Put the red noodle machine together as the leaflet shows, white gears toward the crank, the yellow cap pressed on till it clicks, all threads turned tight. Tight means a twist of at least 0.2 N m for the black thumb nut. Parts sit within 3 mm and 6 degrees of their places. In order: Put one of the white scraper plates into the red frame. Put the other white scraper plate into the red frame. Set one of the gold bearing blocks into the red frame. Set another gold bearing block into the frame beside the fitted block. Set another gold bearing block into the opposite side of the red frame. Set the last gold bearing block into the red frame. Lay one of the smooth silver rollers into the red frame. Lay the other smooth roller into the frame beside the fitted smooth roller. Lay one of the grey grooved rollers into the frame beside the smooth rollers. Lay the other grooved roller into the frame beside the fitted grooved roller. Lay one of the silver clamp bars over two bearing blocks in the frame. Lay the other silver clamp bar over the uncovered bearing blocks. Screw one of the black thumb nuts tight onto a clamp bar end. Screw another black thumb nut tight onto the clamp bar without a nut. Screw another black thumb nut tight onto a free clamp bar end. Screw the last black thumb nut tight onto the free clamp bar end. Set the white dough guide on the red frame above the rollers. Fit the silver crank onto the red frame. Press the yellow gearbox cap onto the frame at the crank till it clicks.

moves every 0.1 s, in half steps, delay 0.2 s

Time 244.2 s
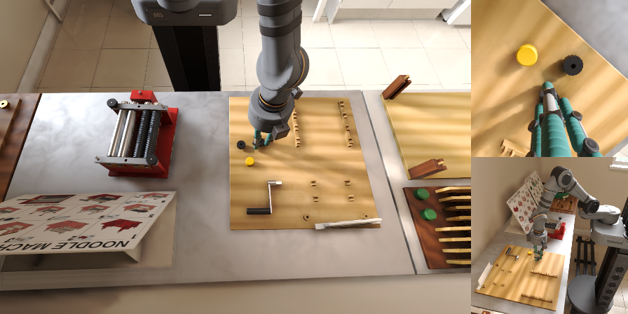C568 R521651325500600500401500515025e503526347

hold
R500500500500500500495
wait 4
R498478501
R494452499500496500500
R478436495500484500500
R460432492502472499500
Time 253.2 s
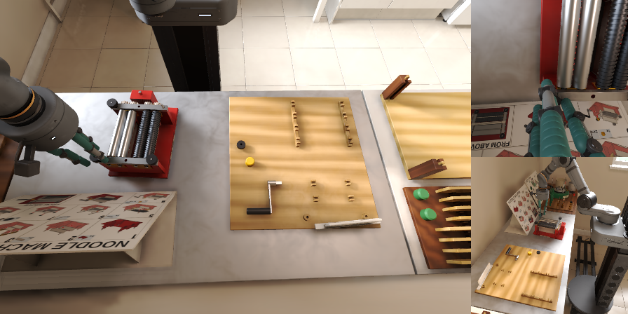C568 R415629302500600500566500575033e433517343

R500500500500392500500
R500500500500390500500
R500500500500390500500
R500500500500392500500
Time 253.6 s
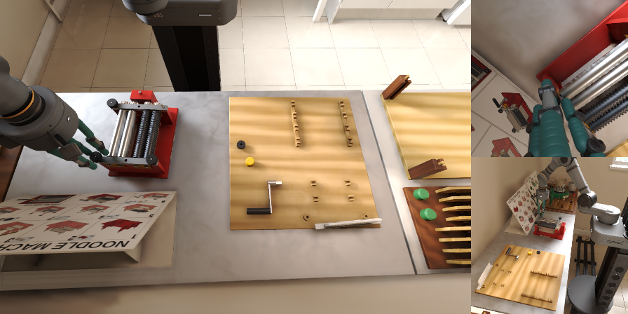C568 R415629302500600499488501599033e430516344

R500500500500390500500e482498504
R500500500499390498500
R498500501499392498500
R500500500500392500500
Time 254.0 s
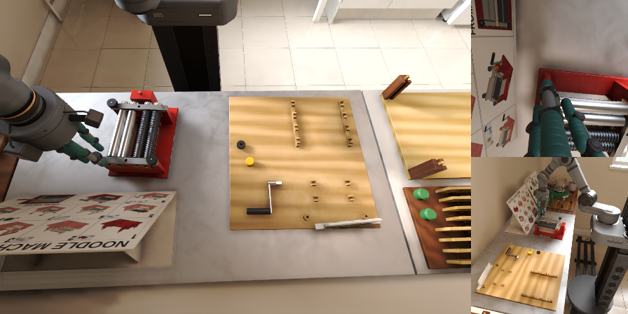C568 R415629302500600500418500558033e428516344

R502500499500390500500
R500500500500390500500
R498500501500390500500
R500500500500390500500
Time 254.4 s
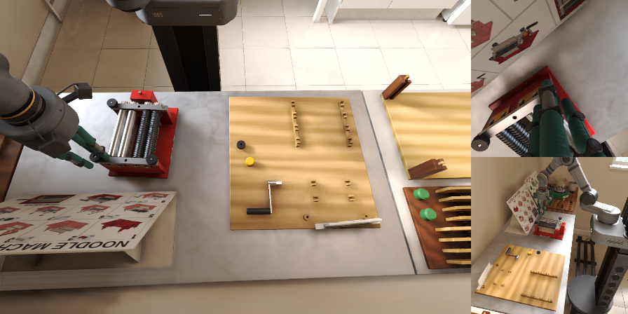C568 R415629302500600500402500479033e425516345

R500500500499392498500
R500500500499392498500
R499500498500390500500
R500502500498390501500
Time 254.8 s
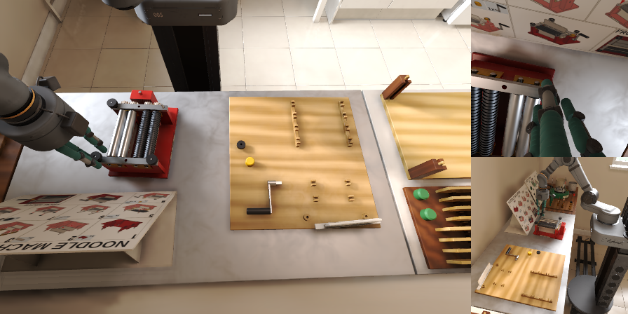C568 R415629302501600500450500413033e423517346

R500502500498390501500
R500500500500400500487
R500500500500438500500
R500500500500478500500
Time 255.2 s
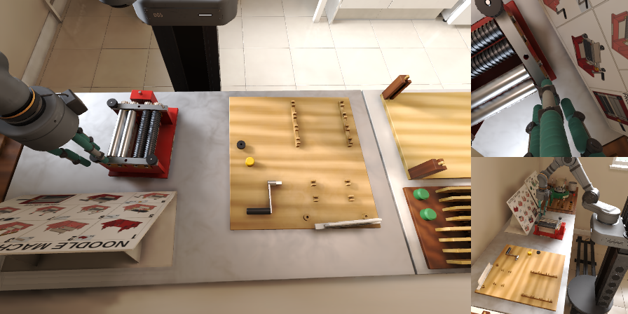C568 R415629302500600499531499405033e422517347

hold
R497500499500510500500
R499500498500548500500
R499500498500588500494
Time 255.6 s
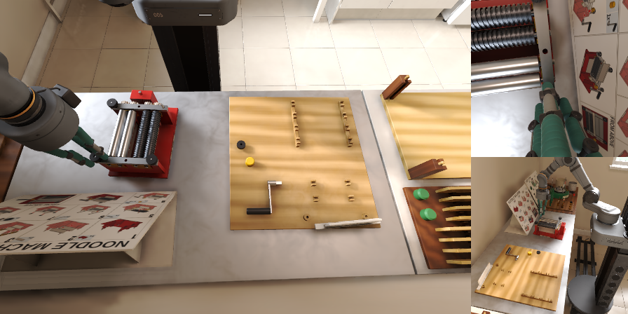C568 R415629302501600500556499417025e421518347

R499498498500604500500
R499498498500606500500
R497498499500608500500
R497498499500608500500
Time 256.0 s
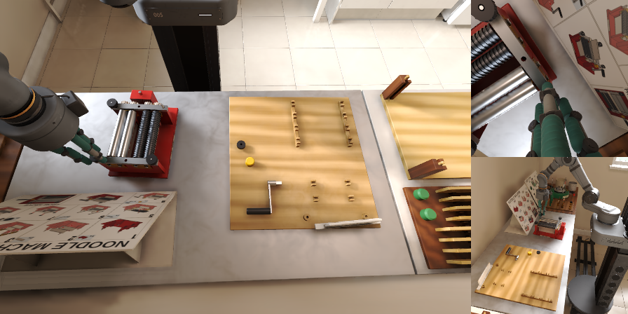C568 R415629302501600500505500400025e422517346

R497498499500608500500
R497498499500608500500
R497498499500608500500
R497498499500608500500
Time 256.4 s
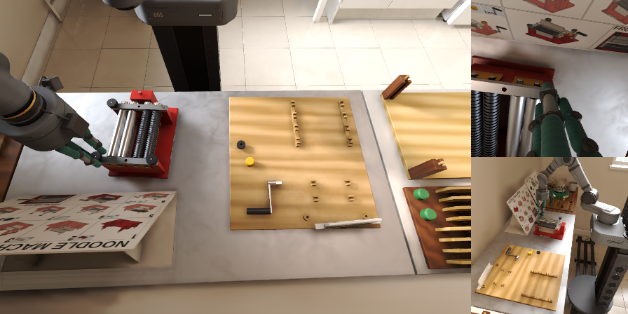C568 R415629302500600500430500429024e424516345

R497498499500608500500
R497498499500608500500
R497498499500608500500
R497498499500608500500
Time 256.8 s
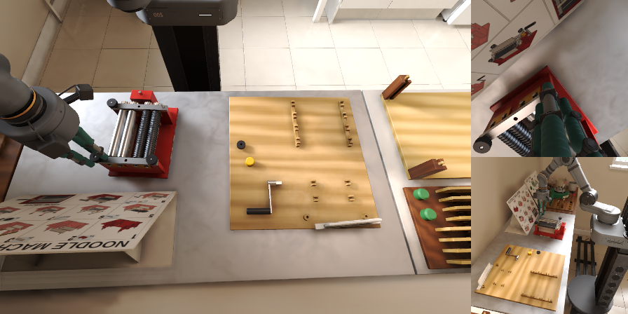C568 R415629302500600500400500502024e426516345

R497498499500606500500
R497498499500606500500
R497498499500608500500
R497498499500608500500
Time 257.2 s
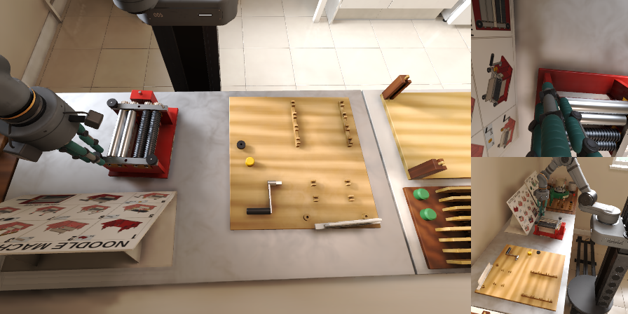C568 R415629302500600500433500575024e428516344

R498498501500608500500
R498498501500608500500
R498498501500608500500
R498498501500608500500
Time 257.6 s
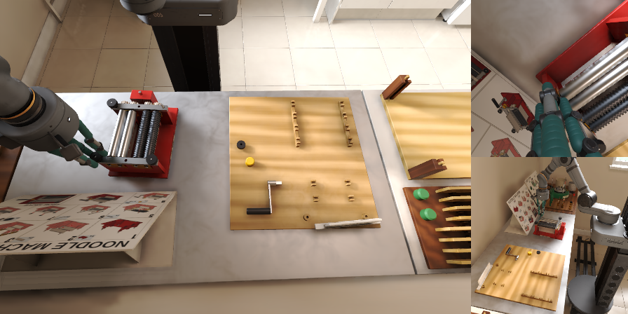C568 R415629302501600500509500600024e430516344

R498498501500608500500
R498498501502608499500
R498498501502608499500
R498498501501608502500
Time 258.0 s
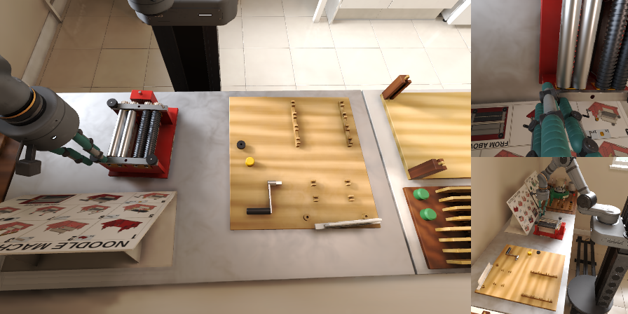C568 R415629302501600499579500561024e432517343

R498498501501608502500
R498498501502600499500
R498498501502562499500
R498498501500522500500
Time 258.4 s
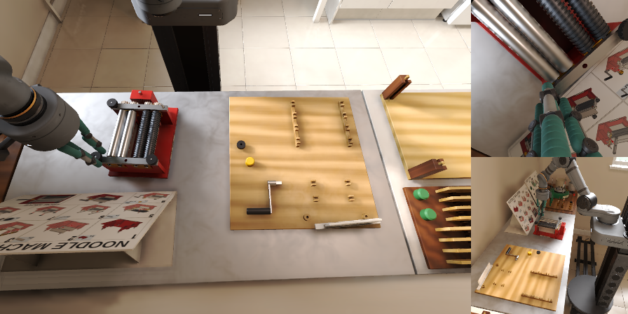C568 R415629302500600499599500484024e435518343

hold
hold
R498498501500500500510
R498498501500492500509
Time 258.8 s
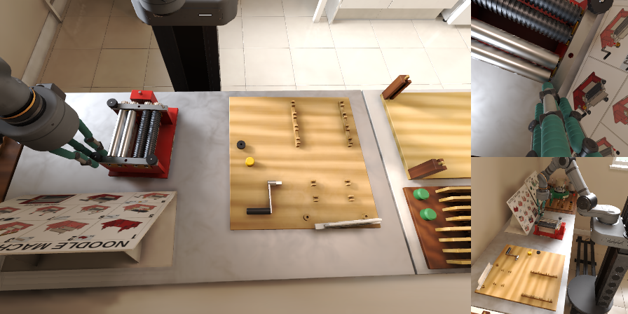C568 R415629302501600499590499457024e435519343

R498498501500454500500
R500500500500412500500
R502500499500394500500
R502500499498392501500
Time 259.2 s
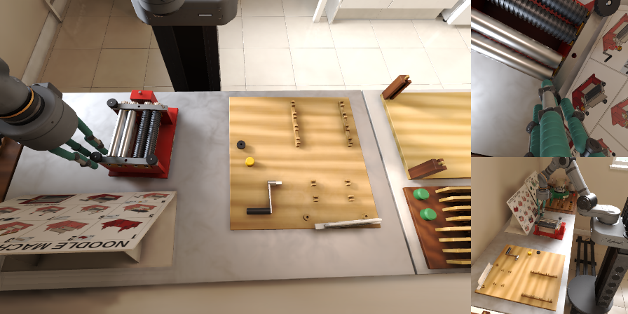C568 R414629302501600499595499470033e435518343

R502500499498392501500
R501500502500392500500
R500500500500392500500
R500500500500394500500
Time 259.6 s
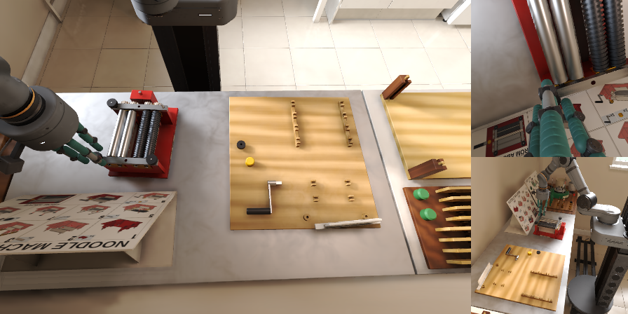C568 R415629302500600499587500549033e433517343

R500500500500394500500
R500500500500392500500
R500500500500392500500
R500500500499392498500
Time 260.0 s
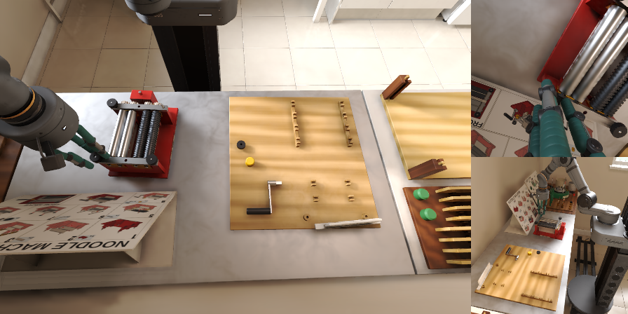C568 R415629302500600500524500597033e431517343

R500500500499392498500
R500500500500394500500
R500500500498392501500
R500500500500392500500
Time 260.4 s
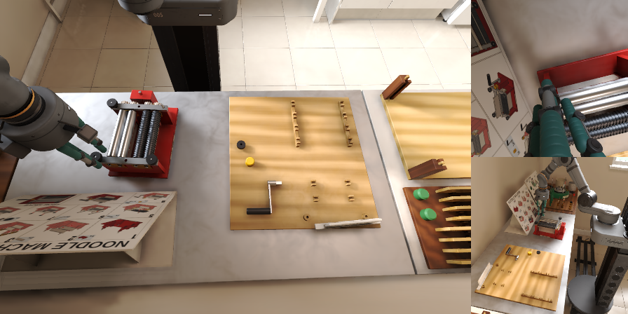C568 R415629302500600499445501584033e429516344

R500500500500392500500
R499500498500392500500
R500500500500392500500
R500500500500394500500
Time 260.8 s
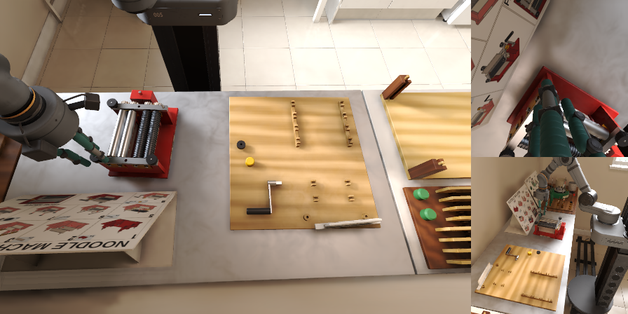C568 R415629302500600499401500517033e427516344

R500500500500392500500
R500500500500392500500
R500500500500394500500
R500500500500394500500
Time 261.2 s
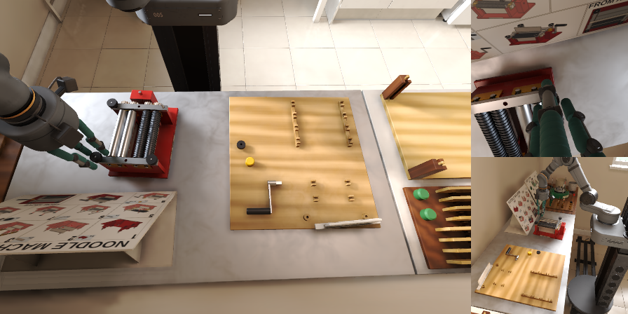C568 R415629302500600499421500439033e425516345

R500500500500392500500
R500500500500392500500
R500500500500392500500
R500500500500400500486
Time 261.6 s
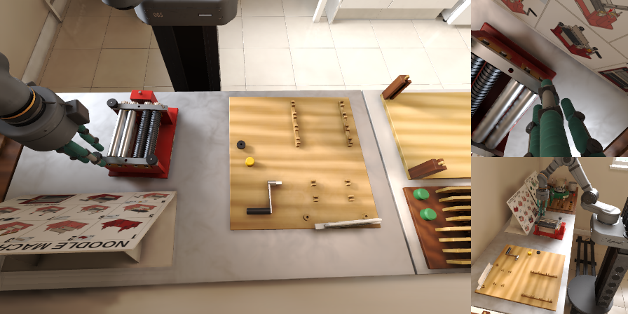C568 R415629302500600500490500401033e423517346

R500500500500438500500
R500500500
hold
R497500499500510500500
